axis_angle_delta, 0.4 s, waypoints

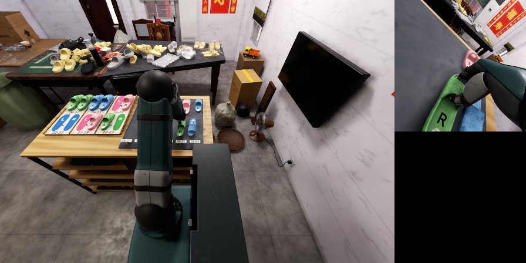R 51 -575 40, 0 -4 -100, -4 -100 4, 36, tips 15 20 124, 21 71 126, 4 71 126. Base. Head -90 50. Camera -60 95 746, 0 -64 -77, -100 0 0

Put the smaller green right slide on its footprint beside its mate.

position: 1.9 -1.6 4.9; rotation: -0.41 -0.44 0.80 1.3; gripper: 1.7; thumb: 0.1 1.3 -0.2; index: 0.0 -0.9 -0.2; middle: 0.0 -0.6 -0.1
base: 0.0 0.0 0.0
